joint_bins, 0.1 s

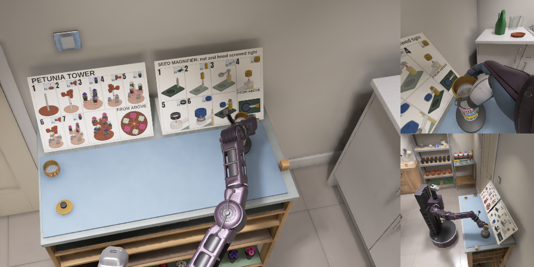R joints 115 36 -112 43 -106 54 -77, 733 -379 176, 70 22 -68, 29 -96 -1, 51, tips 12 9 104, 20 72 105, 5 73 105, -9 35 47, -18 35 43. Torso joints 459. Base. Camera -326 -176 1551, 58 -3 -81, 1 -100 5

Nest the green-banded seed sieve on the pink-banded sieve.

127 127 128 126 128 127 127 114 128 128 128 128 128 128 128 128 128 128 128 128 128 128 128 128 128 128 128
